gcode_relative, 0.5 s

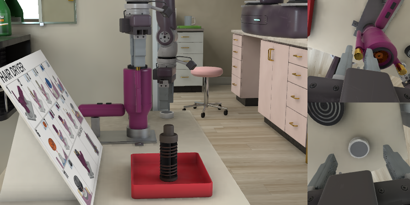R 357 -267 53, 0 -1 -100, -26 -97 0, 94. L 463 38 227, 0 0 -100, 23 -97 0, 26. Base. Camera 499 1253 361, -6 -98 -20, -100 7 0

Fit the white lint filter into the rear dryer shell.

T2 G91 G1 X0.2 Y0.0 Z0.9 A0.0 B0.4 C60.0 S26.1
